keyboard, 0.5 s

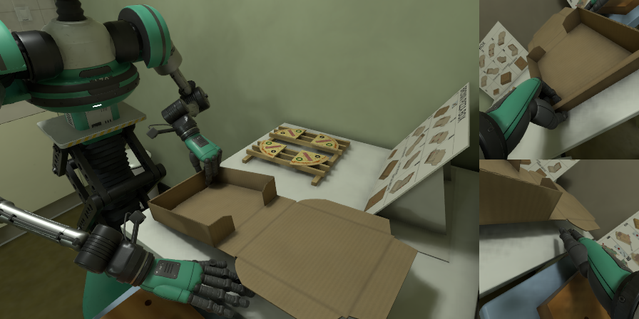R -95 533 368, 27 96 -1, 96 -27 -6, 30, tips 55 104 74, 27 143 97, 4 153 102, -18 145 98, -40 122 87. L -112 494 731, 8 99 -7, -75 11 65, 3, tips 16 -30 124, 19 -49 124, 7 -46 61, -11 -42 56, -22 -41 51. Base. Camera 1317, -2 50 86, 100 4 0

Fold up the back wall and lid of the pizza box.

R> d41 f4 w4 q2 ring 0 -1 1 little 0 1 -2 L> x3 thumb 2 1 1
